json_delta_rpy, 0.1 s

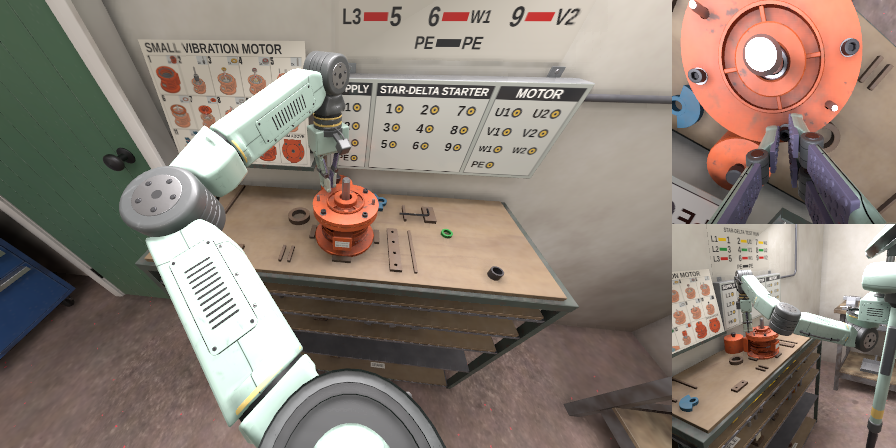R 747 110 164, -1 0 -100, -61 79 0, 9. Base. Head 9 43. Camera 238 13 495, 72 11 -68, 15 -99 0

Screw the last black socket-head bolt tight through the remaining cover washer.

{"arm": {"rotation": {"roll": 0.2, "pitch": 0.2, "yaw": -11.7}, "grip": 0.06}}
